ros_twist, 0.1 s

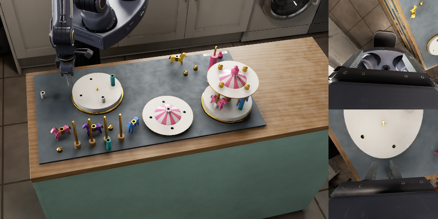R 156 -525 98, 0 1 -100, 49 -87 0, 34. L 304 55 423, 0 0 -100, 0 -100 0, 110. Base. Camera 919 -1418 1276, -24 60 -76, 90 42 6

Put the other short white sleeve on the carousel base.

right_twist: {linear: {x: -0.205, y: -0.156, z: -0.071}, angular: {x: 0.00, y: 0.00, z: 0.00}}
right_gripper: {position: 0.034}
left_twist: {linear: {x: -0.003, y: -0.005, z: 0.001}, angular: {x: 0.00, y: 0.00, z: 0.00}}
left_gripper: {position: 0.110}
cmd_vel: {linear: {x: 0.000, y: 0.000}, angular: {z: 0.00}}
